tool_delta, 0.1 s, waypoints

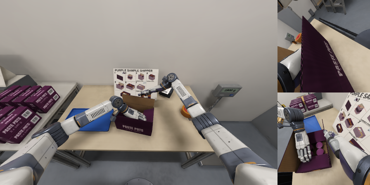R 77 506 448, -31 72 -63, -80 16 58, 29, tips 56 104 75, 26 143 97, 4 154 102, -18 145 97, -40 121 88. L -39 620 338, 0 100 -1, -98 1 21, 96, tips 15 36 106, 21 -130 107, 4 -130 109, -13 -131 104, -31 -125 83. Base. Head 0 43. Camera 689, 0 68 73, 100 0 0

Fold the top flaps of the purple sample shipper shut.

R493495513498497498500t500500500i500500501m500500499r501499501l500502497 L501501502500501500500t500499501i500500501m500500501r500500500l500500500 B500500500 E501500
